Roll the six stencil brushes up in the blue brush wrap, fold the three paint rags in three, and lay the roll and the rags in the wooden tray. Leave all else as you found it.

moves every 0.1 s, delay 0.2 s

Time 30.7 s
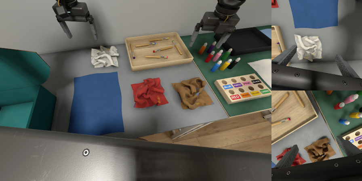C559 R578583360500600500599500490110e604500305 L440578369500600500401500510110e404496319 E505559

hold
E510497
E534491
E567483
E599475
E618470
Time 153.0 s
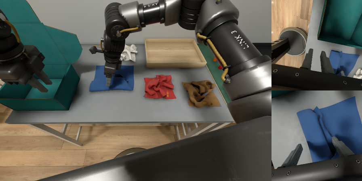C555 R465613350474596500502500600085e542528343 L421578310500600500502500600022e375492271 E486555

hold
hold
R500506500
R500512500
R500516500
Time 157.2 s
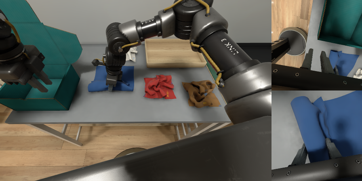C555 R465624346474596505502496600050e540535344 L421578310500600500502500600022e375492271 E486555

R500499498500500500497e498496499
R500500498
R500500498
hold
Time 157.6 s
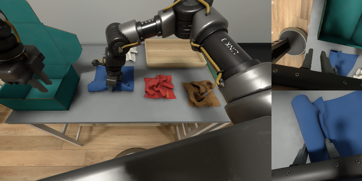C555 R465624345474596505502496600046e540535344 L421578310500600500502500600022e375492271 E486555

hold
hold
R501499500497500500500
R500499499495500500500
R500499499492500500500
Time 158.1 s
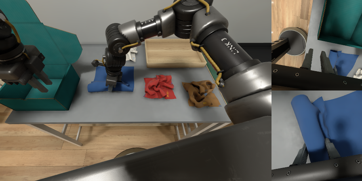C555 R465624345474596505502496600046e540535344 L421578310500600500502500600022e375492271 E486555

R500498499490500500500
R501497499487500500500
R500497499486500500500
R500496500485500501500
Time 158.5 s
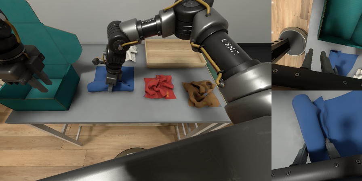C555 R465623345474596493502508600046e541537345 L421578310500600500502500600022e375492271 E486555

R500496500485500501500
R500496500484500500500
R500496500485500500497
R500496500485500500500
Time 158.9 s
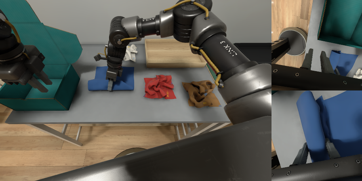C555 R465622344473592473502528596044e541540345 L421578310500600500502500600022e375492271 E486555

R500497500485500500500
R500497500485500500500
R501497500485500500497
R500497501484500500500
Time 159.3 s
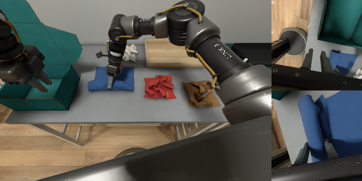C555 R465620345473585454502548588041e536542344 L421578310500600500502500600022e375492271 E486555

R500497501485500500500
R499497500485500500500
R500497500485500501500
R500497500486500501500
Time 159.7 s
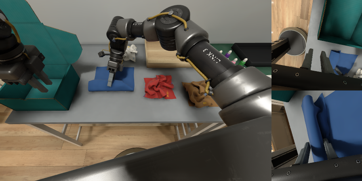C555 R465619345473573437502566575038e525545341 L421578310500600500502500600022e375492271 E486555

R500498501487500500500
R499498501489500500500
R500498500490500500500e496514497
R500498500491500501500
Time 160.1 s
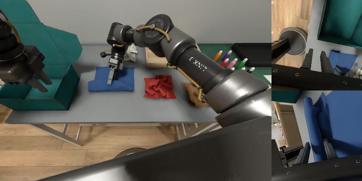C555 R465618346472560425502579562038e518551337 L421578310500600500502500600022e375492271 E486555

R501499500493500500500
R501500500495500500500e500509500
R500499500496500500500e503506501
hold
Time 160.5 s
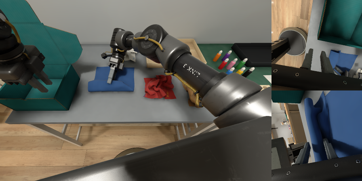C555 R465618346472551419501585553038e517556336 L421578310500600500502500600022e375492271 E486555

hold
hold
hold
R500500502502500500500
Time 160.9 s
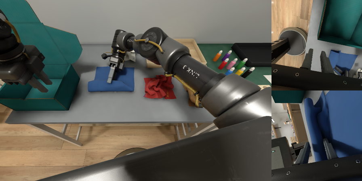C555 R465618346472549417501586550038e518557337 L421578310500600500502500600022e375492271 E486555

R500501504504500500500e503494503
R500502506507500500500e507489504
R500502507509500500500e508485506
R500501509511500500500e506483504
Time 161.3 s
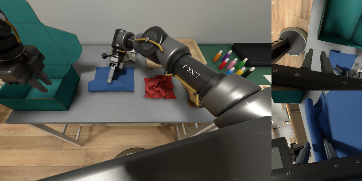C555 R465618347472552419501585553038e519555338 L421578310500600500502500600022e375492271 E486555

R500502509512500500500
R500502510513500500500
R500502509513500500500
R500502509514500500500
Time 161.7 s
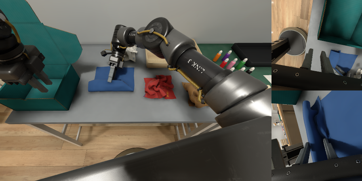C555 R465619350472563428501576566038e522548339 L421578310500600500502500600022e375492271 E486555

R500502509514500500500
R500501509513500500500
R500501509512500499500
R500500509512500499500
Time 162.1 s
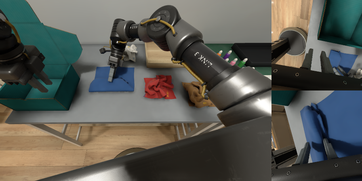C555 R465620354472576441501562578038e525542340 L421578310500600500502500600022e375492271 E486555

R500500508512500500500
R500499507510500500500
R500499506509500500500
R500500506507500500500
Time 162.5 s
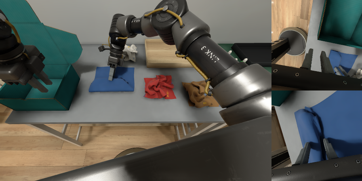C555 R465620357473584454502548588038e528537341 L421578310500600500502500600022e375492271 E486555

R500500505506500500500
R500500504505500500500
R500499503504500500500
hold
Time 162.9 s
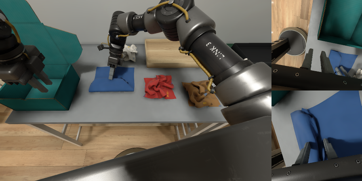C555 R465620359473589462502540592038e530534341 L421578310500600500502500600022e375492271 E486555

R500500500
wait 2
R500497500502501501500
R500493499504501502500
R501488500507502504500
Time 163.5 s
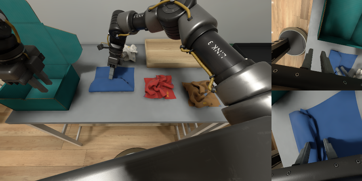C555 R465620360473590464502537593038e531534341 L421578310500600500502500600022e375492271 E486555

R501486500508502504500
R500486500507502504500
R499488499506501504500
hold
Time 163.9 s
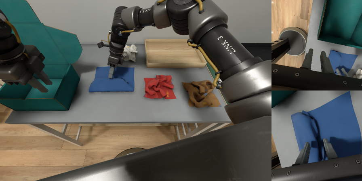C555 R465615360468591474503529596038e539529343 L421578310500600500502500600022e375492271 E486555

R500497500502500501500
hold
hold
hold
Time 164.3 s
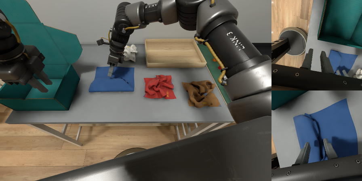C555 R464613360465591478502524597038e542527343 L421578310500600500502500600022e375492271 E486555

R501499497502500502540 L503502501501500501540
R502498493504501504540 L506503503502500501540
R503497490506501507540 L510505505502499501540
R503496488508500508540 L513506505503499502540
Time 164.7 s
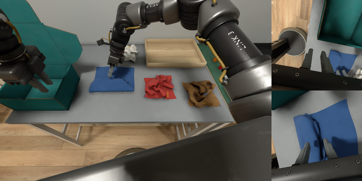C555 R465613359463591481502521598042e545527344 L422579311499600501502499600038e377492272 E486555

R504496486510500510540 L515508507504500502528
R503495484511500511533 L516508508504500502500
R504497484510500511500 L518510509505500503500
R503499486509500509500 L520513511505500503500
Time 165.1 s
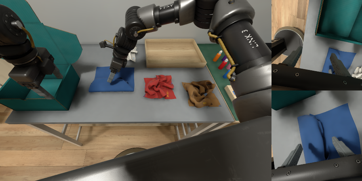C555 R466611353452587493501508600100e557528345 L428582314497600506502495600080e381492278 E486555

R502505491506500506500 L523517514506500503500
R500510495 L525519516507499502500e528505524
R500513498 L524520516507499502500e529505523
R500512499 L522519515507500502500
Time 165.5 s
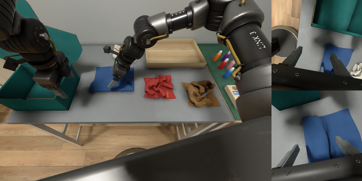C555 R467612349444583501501499600104e563531346 L437588319492599514502486599080e391494287 E486555

R500511499 L519518514506500501500
R500512499 L516517514504499501500
R500512499 L513517513503499500500
R500511500 L511516513503499500500
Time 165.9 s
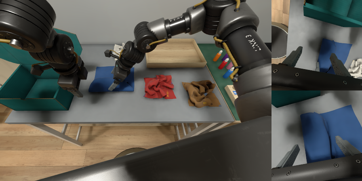C555 R467617349444583501500500600104e562534347 L445595325490597521501479598080e401497295 E486555

R500510501 L509514511
R500509500 L508512509502500501500
R500507500 L507510508502500501500
R500506499 L505508507
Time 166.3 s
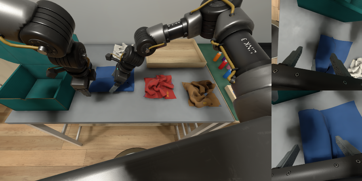C555 R467621349444583500500500600104e562537347 L449601329490597524500476597080e406502300 E486555

R500505500 L504506505
R500504500 L503505503501500500500
L502503502
hold
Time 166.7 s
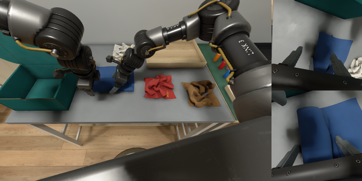C555 R467624349444583501500500600104e562539347 L451604331489596525500475597080e408504302 E486555

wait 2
R500499499500500500497
R500499498500500500496
R500499498
R500500498
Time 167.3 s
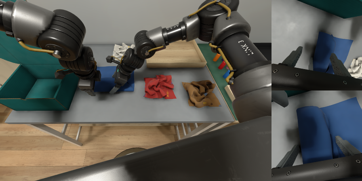C555 R467624349444583500500500600104e562539347 L451605332489596526500474597080e409505303 E486555

R500500498500500500497
hold
R500499499501500500497
R500499499
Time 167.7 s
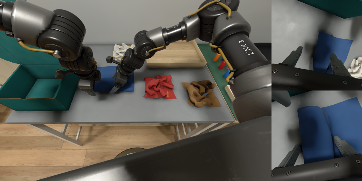C555 R467624348444583500500500600097e562539347 L451605332489596526500474597080e409505303 E486555

R500499498501500500497
R500500498
R500500498500500500497
R500500498
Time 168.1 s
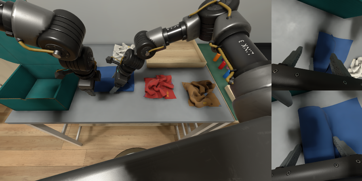C555 R467623347444583502501499600091e562539347 L451604332489596526500474597080e409505303 E486555

R500500498500500500497
R500500498
R500500498500500500497
hold
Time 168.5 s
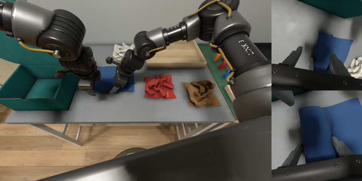C555 R467623347444583502501499600085e562539347 L451604332489596526500474597080e409505303 E486555

R500499498501500500497
hold
R500499498500500500497
R500500498500500500500
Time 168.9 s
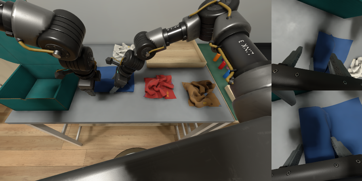C555 R467623346444583502501498600079e562539347 L451605332489596526500474597080e409505303 E486555

R500500498500500500497
hold
R500500498500500500497
hold
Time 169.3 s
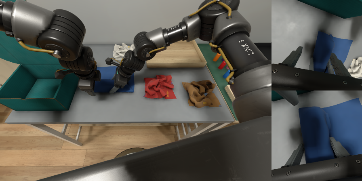C555 R467623346444583502501498600073e562539347 L451605332489596526500474597080e409505303 E486555

R500500498500500500497
R500500498
R500500498500500500497
hold
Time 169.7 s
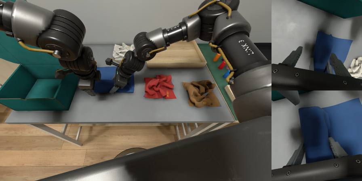C555 R467623345444583502501498600067e562539347 L451605332489596526500474597080e409505303 E486555

R500500498500499500497
hold
R500500498500500500497
hold
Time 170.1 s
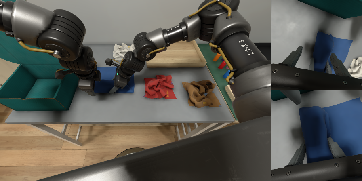C555 R467623344444583502500498600061e562539347 L451605332489596526500474597080e409505303 E486555

R500500498500500500497
hold
R500500498500500500497
hold
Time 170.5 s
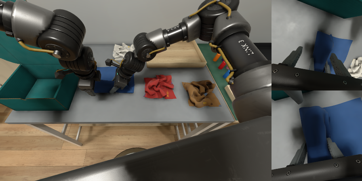C555 R467623344444583502500498600055e562539347 L451604332489596526500474597080e409505303 E486555

R500500498500500500497
hold
R500500498500500500497
R500500498
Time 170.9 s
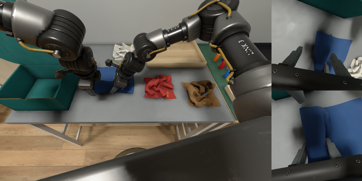C555 R467623343444583502500498600050e562539347 L451604332489596526500474597080e409505303 E486555

R500500498500500500497
hold
R500500498
hold
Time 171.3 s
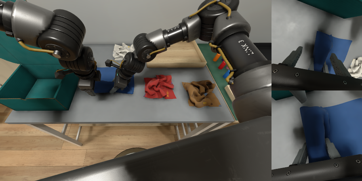C555 R467623343444583502500497600047e562539347 L451604332489596526500474597080e409505303 E486555

hold
hold
L500501505497500500516
L500503511495500499500
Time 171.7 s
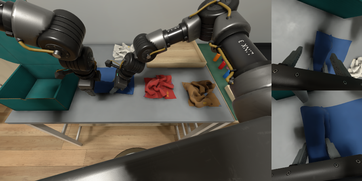C555 R467623342444583502500497600047e562539347 L451604332489596526500474597080e409505303 E486555

L499506516492500499500
L499508519490500500500
L500509521489500500500
L500510520489500500500
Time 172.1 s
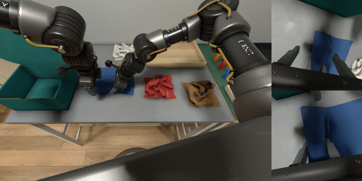C555 R467623342444583502500497600047e562539347 L451606336490598518500482598096e409508305 E486555

L499515515491500500500
L499520509493500500500e514515510
L499522504495500500500
L500520502
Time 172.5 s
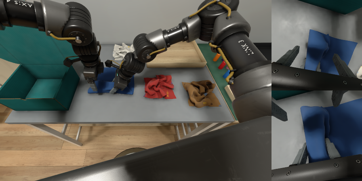C555 R467623342444583502500497600047e562539347 L451611343490599503500497600096e414514309 E486555

L501519500
L500517500
L500514500
L500511500
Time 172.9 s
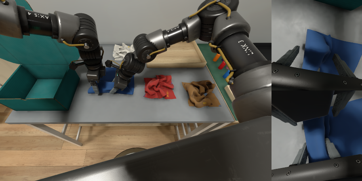C555 R467623342444583502500497600047e562539347 L451620344490599500500500600096e416520311 E486555

L500509500
L500507500
hold
hold
